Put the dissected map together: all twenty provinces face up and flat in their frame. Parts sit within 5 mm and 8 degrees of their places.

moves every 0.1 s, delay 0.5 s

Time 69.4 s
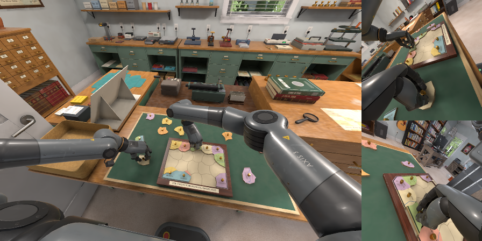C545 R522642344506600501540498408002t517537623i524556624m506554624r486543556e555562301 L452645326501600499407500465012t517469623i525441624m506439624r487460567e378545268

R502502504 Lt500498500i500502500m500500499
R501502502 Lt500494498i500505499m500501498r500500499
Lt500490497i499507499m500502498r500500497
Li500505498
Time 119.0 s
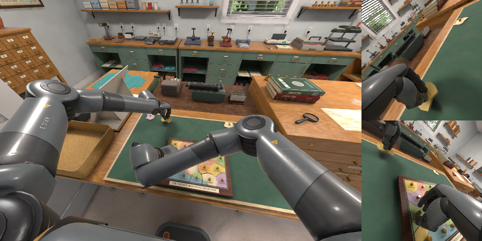C545 R487640322504600502577496564024t516528624i526570625m506568624r487541561e551565301 L478638396500600499436499423002t516465623i524448625m506445625r487458557e418546314

R563492507499486500500e567473480 L525494466500520501500
R565493506500485501500e567471470 L530496458499525501500
R565493505500485500500 L535499450499529502500t501490497r500499499
R565493504499486500500 L538499447500532501500t501489497
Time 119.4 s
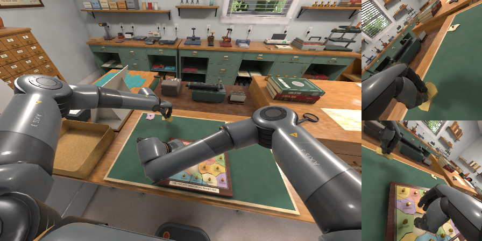C545 R496631323504600502572496570027t516526624i525569625m506569624r487540566e563557302 L481633392500600499430499429002t516465623i524448625m506445625r487458557e417543313

R566493502499486500500e558479442 L541501442499535501500t501491497i500504499e509506505
R565493501500485500500e550480435 L542501441499535502500t502490497i500505499
R565493501500485500500e541483430 L543501441500535502500t502489496i499506498m500506497
R566493500499485500500e532486427 L541504443500534501500i499507498m500507497
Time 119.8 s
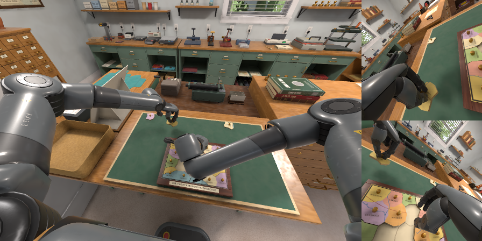C545 R522627326503600502555497583026t516525624i525568625m506569624r487540567e591546293 L490631378498600499412498452002t516465623i524448625m506445625r487458557e414541311

R565492499499485500500e522488429 L534509451500529501500
R564493499500485500500e513490435 L526513461500522501500t501490497i500505498m500506497
R564493498500485500500 L518516473500515500500t501491498m500505498
R564493498499485500500 L511516484500510500500t501492498
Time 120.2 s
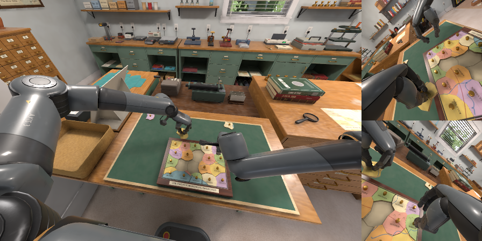C545 R550625327502600502536498593026t516525624i525568625m506569624r487540567e615538269 L507631354495600501400495499002t517464623i524447625m506445625r486457556e417543313

R563493497499486500500 L505512493i500504499m500504498
R559493497500486500500 L501506499
R551494498500487500500
R541495498500490499500
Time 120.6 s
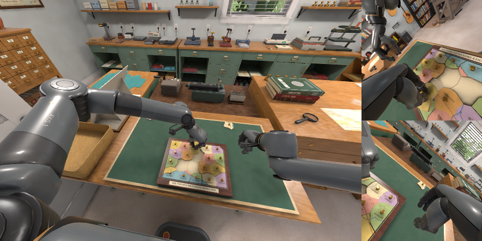C545 R577622326502600501514499599026t516525624i525568625m506569624r487540567e625532240 L521634333495600504409493541001t517465623i524448625m506445625r486457556e427547317

R528496498500493499500
R517498499499496499500
R507499499
R501499500500499500500
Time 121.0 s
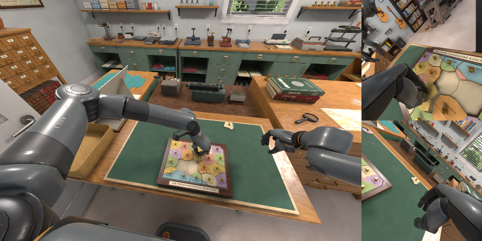C545 R604619325501600500493500600026t516525624i525568625m506569624r487540567e625530222 L524639329495600505413493549002t517465623i524448625m506445625r486457556e430551318

hold
R500500500
hold
L500501500
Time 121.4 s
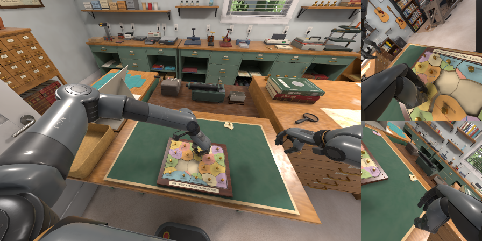C545 R617618324501600500482500598026t516525624i525568625m506569624r487540567e624530220 L524639329495600505413493549002t517465623i524448625m506445625r486457556e430551318

L499502500499501499500
L498503500497502498500
L498504501
L499505500
L501504499
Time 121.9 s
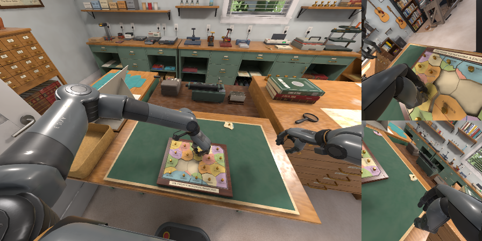C545 R618618324501600500481500598026t516525624i525568625m506569624r487540567e624530220 L524639329495600505413493549002t517465623i524448625m506445625r486457556e430551318

L502502498
L500501499498500499500
L499502501496500497500
L498503503495500496500
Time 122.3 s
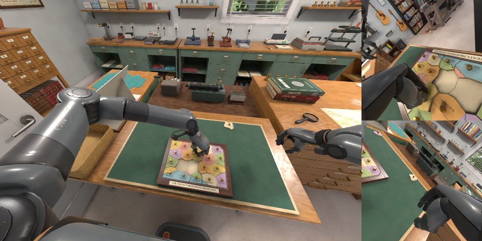C545 R618618324501600500481500598026t516525624i525568625m506569624r487540567e624530220 L524641329497600502414496551002t517465623i524448625m506445625r486457556e430554318

L498503503495500497500
L499502503497500498500
L499503502t500490497m500505497
Lt500489497i500505498m500506497
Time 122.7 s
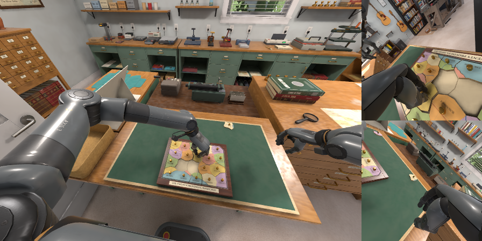C545 R618618324501600500481500598026t516525624i525568625m506569624r487540567e624530220 L524642329498600500414498551002t517465623i524448625m506445625r486457556e430555318

Lt501488496i500506497
hold
hold
Lm500507497
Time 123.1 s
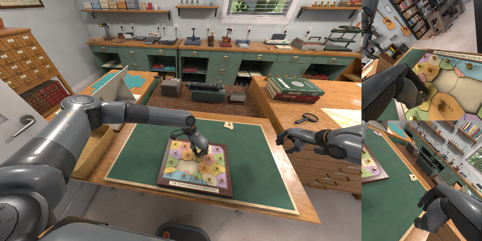C545 R618618324501600500481500598026t516525624i525568625m506569624r487540567e624530220 L524642330502600495414505551002t517465623i524448625m506445625r486457556e429559317

R500499500 L500502501
R501498501
R501496501
R502495501500501500500
R502494501
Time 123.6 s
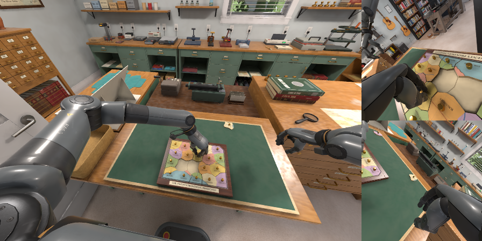C545 R618618324501600500481500598026t516525624i525568625m506569624r487540567e624530220 L524642330502600495414505551001t517464623i524447625m506445624r486457556e429559317

R502493500500501501500
R502491500
R501491500e497497497
R500491501e497495499
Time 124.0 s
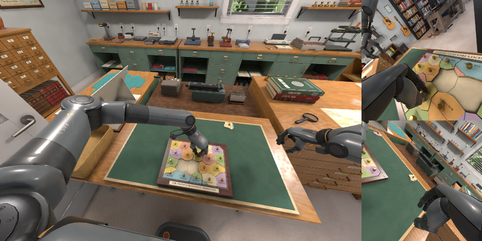C545 R618616324501600500481500598026t516525624i525568625m506569624r487540567e624530220 L524642330502600495414505551001t517464623i524447625m506445625r486457556e429559317

R499492500e497494500
R498492500500499499500e498495499
R498493500e498496499
R498493501e498496500
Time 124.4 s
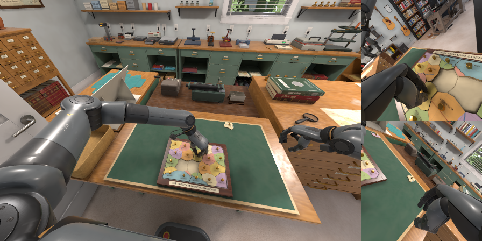C545 R619613324500600501482499598026t516525624i525568625m506569624r487540567e624530218 L524642330502600495414505551001t517464623i524447625m506445625r486457556e429559317

R498496500
R498498501499499500500
hold
R500500501500500500500
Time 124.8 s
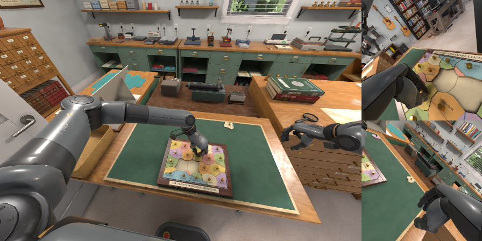C545 R618609324501600500482500598026t516525624i525568625m506569624r487540567e623527218 L524642330502600495414505551001t517464623i524447625m506445625r486457556e429559317

hold
hold
hold
hold
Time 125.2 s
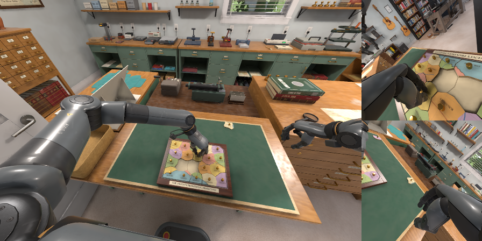C545 R618608324501600500481500598026t516525624i525568625m506569624r487540567e623526218 L524642330502600495414505551001t517464623i524447625m506445625r486457556e429559317

Lt500489497
R500500502
hold
R500501501
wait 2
R498502505500499500500 Lt500493498i500504499m500505498
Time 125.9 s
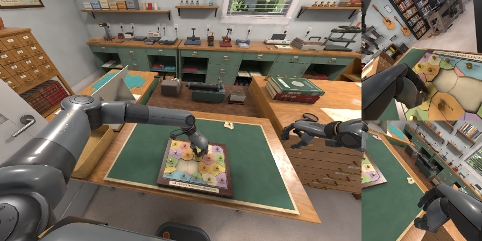C545 R618608324501600500481500598026t516525624i525568625m506569624r487540567e623526218 L524642330502600495414505551001t517464623i524447625m506445625r486457556e429559317

R494504511500498500500 L500502500t500498500i500501500m500501500
R489508520500496500500 Lt500501500i500499500m500499500
R484512529500494500500 Lt500501500i500499500m500498500
R478516540500492500500 Lt500502500i500498500m500498500
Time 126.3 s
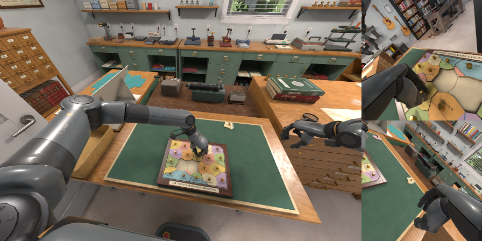C545 R618608324501600500481500598026t516525624i525568625m506569624r487540567e623526218 L524642330502600495414505551001t517464623i524447625m506445625r486457556e429559317

R474519547500491500500 L500501500t500503500i500497500m500498500
R471521551500490500500 L500495501t500508500i501490500m500493500r500501503
R470521553500490500500 L499488502t500514500i501485499m500489500r500502506
R470521553501490500500 L497481504500498500500t500510500i501489499r500502508
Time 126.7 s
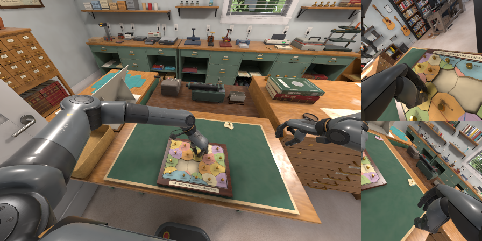C545 R614610330501600500477500597026t516525624i525568625m506569624r487540567e625530222 L524642330502600495414504551003t517465624i524446625m506443625r486457556e429559317

R470520553501489499500 L492478507500495500500t500503500m500495500r500501506e489485498
R471522551501489499500 L484482515500490500500i500499500r500500504e484483496
R471524550501490499500 L475487525501485500500r500500503
R475526544501492500500 L465493535501479501500
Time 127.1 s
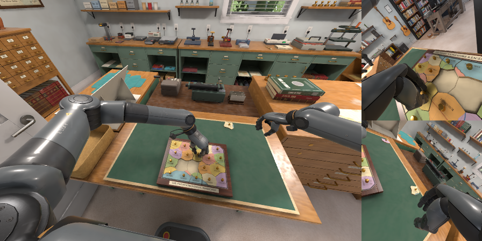C545 R603619350501600499463501593026t516525624i525568625m506569624r487540567e627544240 L523641330502600495414504551014t517470623i525440625m506438625r487458558e428559317

R480524536501493500500 L457496543500474501500
R487522524501495499500 L453498546500471500500e473488486
R492518515 L452499547501471500500e478489488
R498512507501499500500 L452499549501470501500e482488488
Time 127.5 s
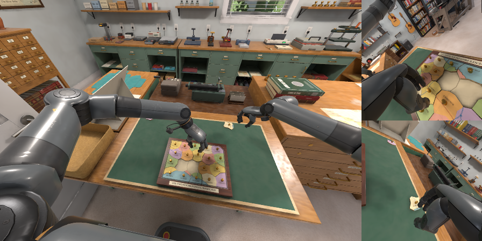C545 R591629372501600499449501586026t516525624i525568625m506569624r487540567e618559264 L519633335502600495409504541028t517476623i526431624m506431625r487459565e424553316

R500506502 L452500549501470502500
L452499549501470501500
L452499549501470501500
L452500549500470501500e501493500
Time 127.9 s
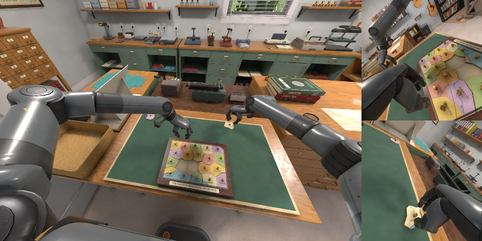C545 R584638385501600499441501581026t516525624i525568625m506569624r487540567e604567281 L501631353503600497400503503028t517475623i526431624m506431625r487460567e412548311

L452500548500470501500e505493503
R501500500 L453501548501470501500e509495506
L456504546501471502500
L462508540500476501500
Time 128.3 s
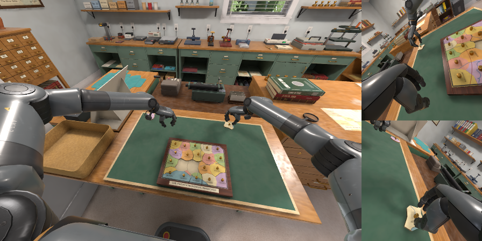C545 R583641387501600500441500581026t516525624i525568625m506569624r487540567e600570283 L481631375503600499409502460028t517475623i526431624m506431625r487460567e406545307

L469513533500480501500
L478517523500486501500
L488516514501492501500
L495512506501496501500
